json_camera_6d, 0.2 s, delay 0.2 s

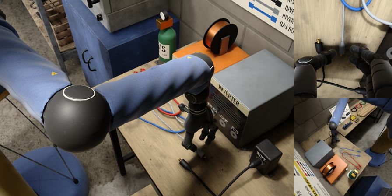R 194 165 1096, 16 71 69, 78 -52 36, 33, tips 0 -28 176, 15 27 178, -15 27 178. Base. Camera 1011, -6 -66 -75
{"arm": {"position": [0.194, 0.165, 1.096], "rotation": [-0.610, -0.481, 0.629, 0.777, -0.520, 0.355], "gripper": 0.033, "thumb": [0.000, -0.028, 0.176], "index": [0.015, 0.027, 0.178], "middle": [-0.015, 0.027, 0.178]}, "base": [0.000, 0.000, 0.000]}

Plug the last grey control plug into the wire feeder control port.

{"arm": {"position": [0.196, 0.190, 1.124], "rotation": [-0.623, -0.474, 0.623, 0.767, -0.529, 0.364], "gripper": 0.017, "thumb": [0.000, -0.021, 0.174], "index": [0.015, 0.020, 0.176], "middle": [-0.015, 0.021, 0.176]}, "base": [0.000, 0.000, 0.000]}
